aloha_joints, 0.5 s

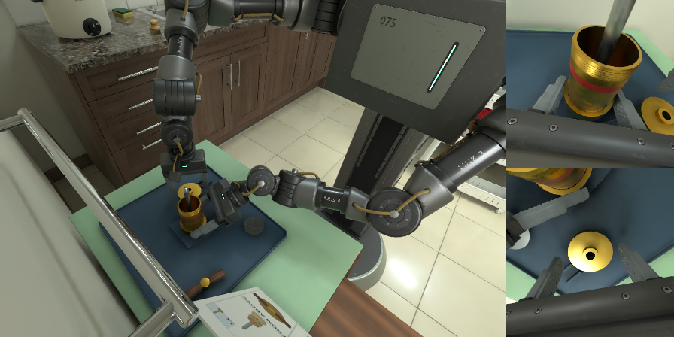R joints 96 28 -128 87 -55 7 -92, 562 -284 39, 0 0 -100, 87 -49 0, 83. L joints 41 -11 -81 64 27 -48 -137, 616 -182 31, 83 -33 -45, -37 -93 0, 67. Torso joints 669. Base. Camera 767 173 590, -51 -50 -70, -73 68 4
[0.717, -0.184, -1.418, 1.115, 0.464, -0.835, -2.387, 0.61, 1.675, 0.496, -2.228, 1.519, -0.968, 0.117, -1.598, 0.75, 0.669, 0.000, 0.000, 0.000]

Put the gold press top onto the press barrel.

[0.715, -0.185, -1.416, 1.111, 0.462, -0.831, -2.385, 0.50, 1.606, 0.500, -2.177, 1.475, -0.986, 0.080, -1.629, 0.75, 0.670, 0.000, 0.000, 0.000]
